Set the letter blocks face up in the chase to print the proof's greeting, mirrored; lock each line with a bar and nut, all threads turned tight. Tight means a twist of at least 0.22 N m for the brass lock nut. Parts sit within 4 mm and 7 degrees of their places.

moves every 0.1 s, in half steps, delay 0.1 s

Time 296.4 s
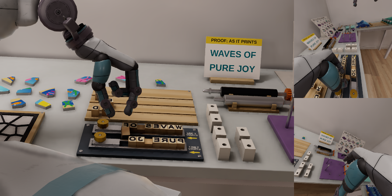C527 R594549418500600500538500593119t521486652i530630654m506630655e608547295 L486607451511593466410495457009t522463652i523421654m508446591e346546428

L516510510495542491500
L515512505498524494500
L510512502499510498500
hold
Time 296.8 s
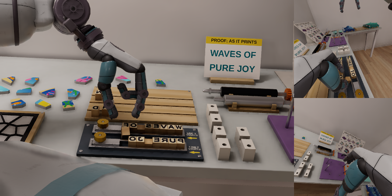C527 R594549418500600500538500593119t521486652i530630654m506630655e608547295 L489609453507592460401501485015t521467654i523417655m509446593e354555431

hold
hold
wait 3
L500500503
hold
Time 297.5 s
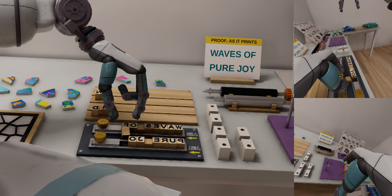C527 R594549418500600500538500593119t521486652i530630654m506630655e608547295 L489610453506592460401500485016t521467654i523417655m509446593e355555432

hold
hold
L500506497
L500514494
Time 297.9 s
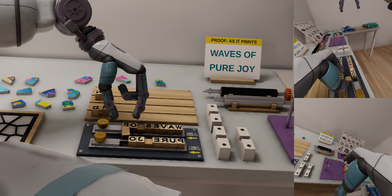C527 R594549418500600500538500593119t521486652i530630654m506630655e608547295 L489610453506592460401500485016t521467654i523417655m509446593e355556432

L502524493
L502528493
L502528490
L502526490e497502500
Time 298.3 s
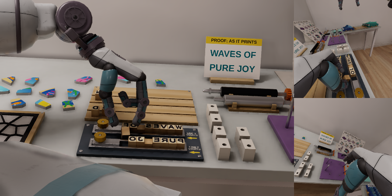C527 R594549418500600500538500593119t521486652i530630654m506630655e608547295 L489614452506592460401500485016t521467654i523417655m509446593e355558432

L502520493
L500516494
L500512497
L500508497
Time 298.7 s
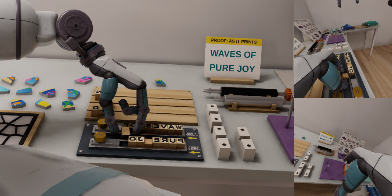C527 R594549418500600500538500593119t521486652i530630654m506630655e608548295 L490618450506592460401500485016t521467654i523417655m509446593e355558432

hold
hold
Lt500496500i500502500
Lt500493500i500505500
Lt500493500
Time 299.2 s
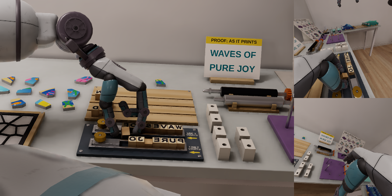C527 R594549418500600500538500593119t521486652i530630654m506630655e608548295 L490619450506592460401500485015t521467654i523417655m509446593e355559432

Lt500494500i501505500
Lt500494500i501505500
Lt500494499i501505500
L500502500t500497499i500502499
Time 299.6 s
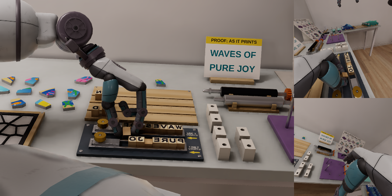C527 R594549418500600500538500593119t521486652i530630654m506630655e608548295 L490619450506592460401500485004t521459654i524423655m509446593e355559432

L500502500t501493498i501507498m500500498
Lt501489496i501511496m500501496
Li502512496
Lt502488496m500500496
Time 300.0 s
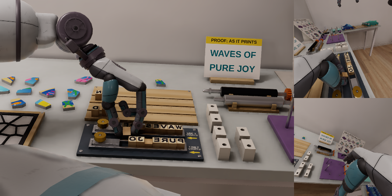C527 R594549418500600500538500593119t521486652i530630654m506630655e608548295 L490619450506592460401500485002t521457653i524424655m509446591e355559432

Li502511497m500500496
Lm500500496
Lm500500496
hold
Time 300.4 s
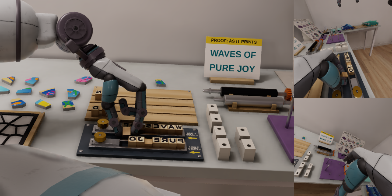C527 R594549418500600500538500593119t521486652i530630654m506630655e608548295 L490619450506592460401500485001t521457653i524424655m509446586e355559432

L500498500m500500496
L500488503503498500500
L501474504m500499497
L503458513503500500500
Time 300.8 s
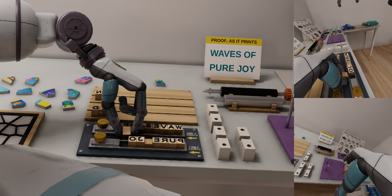C527 R594549418500600500538500593119t521486652i530630654m506630655e608548295 L490618450506592461401500485002t521457653i524424655m509446581e355559432

L505452522507500502500
L510460531525500505500e514458504
L516474534543500508500e513442502
L517486533557500509500e510432499
